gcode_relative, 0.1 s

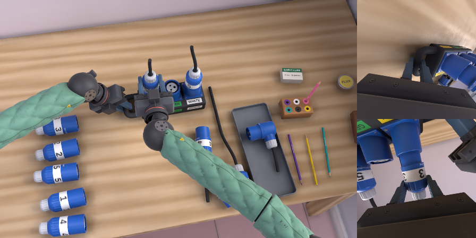R 799 -548 162, 96 -15 -25, 15 99 -1, 50. L 795 -461 26, -6 -54 -84, -9 -84 54, 17. Camera 178 -380 1346, 37 -16 -92, -29 -95 5

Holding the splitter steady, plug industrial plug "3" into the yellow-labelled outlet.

T1 G91 G1 X0.2 Y0.0 Z-5.8 A0.0 B0.3 C-0.1 S40.3
T2 G91 G1 X-0.3 Y0.3 Z0.5 A0.0 B0.0 C0.0 S0.2
